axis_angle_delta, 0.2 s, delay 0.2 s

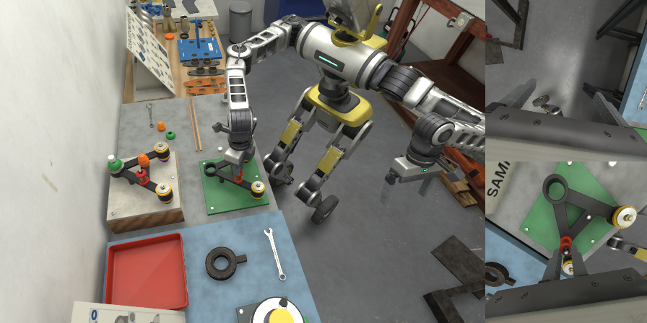R 537 24 129, 0 0 -100, -92 -39 0, 19. L 303 434 208, 13 22 -97, 87 -50 0, 110. Base. Camera 915 416 836, -45 -45 -78, -73 68 3

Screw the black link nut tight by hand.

right position: 0.0 0.1 -0.1; rotation: 0.00 0.00 1.00 50.0; gripper: 1.9
base: 0.0 0.0 0.0
